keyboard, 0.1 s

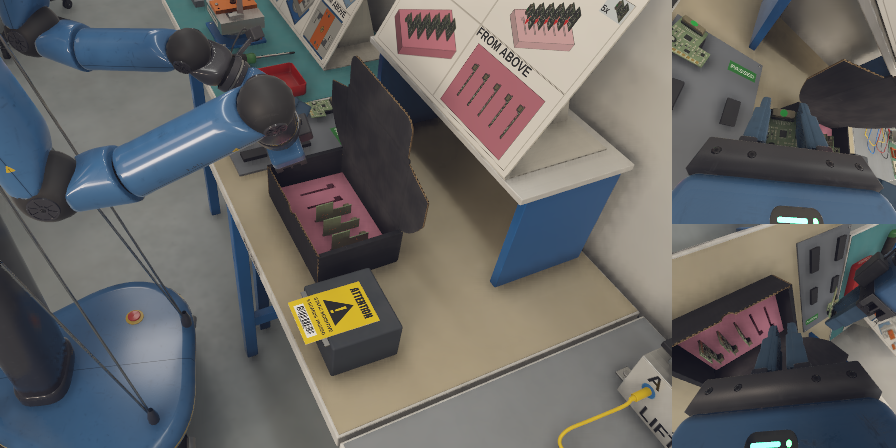R -51 641 770, 9 82 56, -35 -50 79, 12. L -42 672 934, 85 53 2, 34 -52 -78, 37. Base. Camera 794, 3 72 69, 100 -4 0

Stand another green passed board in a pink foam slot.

R> a6 r5 w5 i4 j1 L> d2 r3 s17 k3 l1 x9
